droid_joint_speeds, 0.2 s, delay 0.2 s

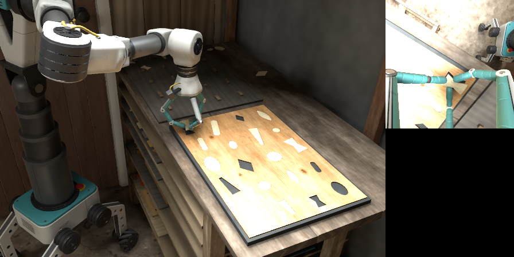R joints 90 130 -104 136 78 -79 -52, 166 -583 16, -1 -3 -100, 49 87 -3, 18, tips 0 -14 166, 14 7 167, -15 7 167. Torso joints 337. Base. Camera -651 -1197 716, 67 49 -56, 59 -81 0

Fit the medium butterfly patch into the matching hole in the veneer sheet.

[0.00, -0.01, 0.00, 0.00, 0.00, 0.00, 0.01, 0.98, 0.000, 0.000, 0.000, 0.000, 0.000, 0.000, 0.000, 0.000, 0.000, 0.000, 0.000, 0.000, 0.00]
